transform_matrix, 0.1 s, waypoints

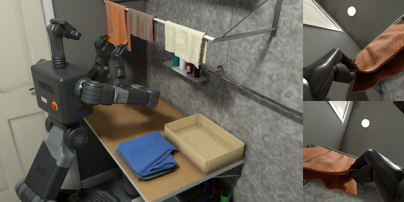R 453 44 1279, 77 15 62, -63 14 76, 0, tips 15 39 125, 21 51 126, 2 48 125, -12 47 122, -27 48 109. L 522 253 1281, 75 -16 65, 63 -14 -76, 0, tips 16 -36 125, 22 -50 126, 6 -50 126, -13 -47 122, -28 -49 109. Base. Camera -706 -1245 1806, 66 60 -46, 67 -74 -1
right matrix: -0.031 -0.634 0.773 0.453 0.979 0.136 0.151 0.044 -0.201 0.761 0.616 1.279; gripper: 0.000; thumb: 0.015 0.039 0.125; index: 0.021 0.051 0.126; middle: 0.002 0.048 0.125; ring: -0.012 0.047 0.122; little: -0.027 0.048 0.109
left matrix: -0.212 0.630 0.747 0.522 -0.977 -0.142 -0.158 0.253 0.006 -0.763 0.646 1.281; gripper: 0.000; thumb: 0.016 -0.036 0.125; index: 0.022 -0.050 0.126; middle: 0.006 -0.050 0.126; ring: -0.013 -0.047 0.122; little: -0.028 -0.049 0.109
base: 0.000 0.000 0.000

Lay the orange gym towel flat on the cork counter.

right matrix: -0.053 -0.539 0.841 0.454 0.984 0.116 0.136 0.040 -0.170 0.834 0.524 1.293; thumb: 0.020 0.074 0.106; index: 0.019 0.029 0.115; middle: 0.005 0.039 0.120; ring: -0.012 0.048 0.122; little: -0.027 0.049 0.109
left matrix: -0.207 0.538 0.817 0.523 -0.978 -0.124 -0.166 0.250 0.012 -0.834 0.552 1.294; thumb: 0.019 -0.074 0.107; index: 0.018 -0.030 0.116; middle: 0.005 -0.040 0.120
base: 0.000 0.000 0.001
